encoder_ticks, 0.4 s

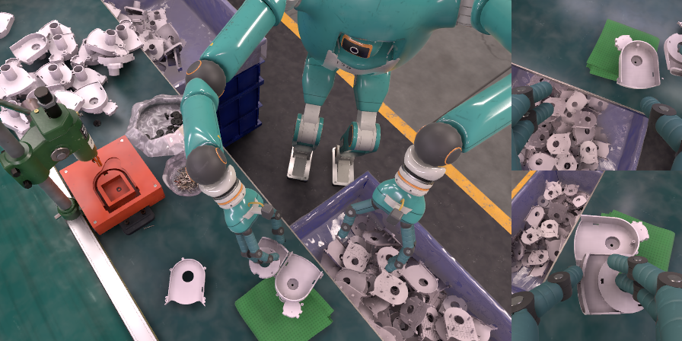R joints 95 51 -26 61 -93 81 -138, 728 -177 120, 31 60 -74, 93 -37 9, 28, tips 0 -23 146, 12 18 146, -12 26 148. L joints 144 44 -104 70 -77 51 -59, 723 0 182, 51 -27 -81, -45 -89 1, 87, tips 0 53 146, 12 -51 147, -12 -52 147. Torso joints 317. Camera 1014 -186 958, -48 -6 -88, -14 99 2
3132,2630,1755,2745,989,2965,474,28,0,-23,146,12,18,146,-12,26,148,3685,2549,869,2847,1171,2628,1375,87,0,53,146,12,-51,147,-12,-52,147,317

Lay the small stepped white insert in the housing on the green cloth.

3139,2581,1729,2757,944,2895,524,13,0,-18,145,12,18,146,-12,18,146,3685,2549,869,2847,1171,2628,1375,88,0,53,146,12,-52,147,-12,-52,147,317
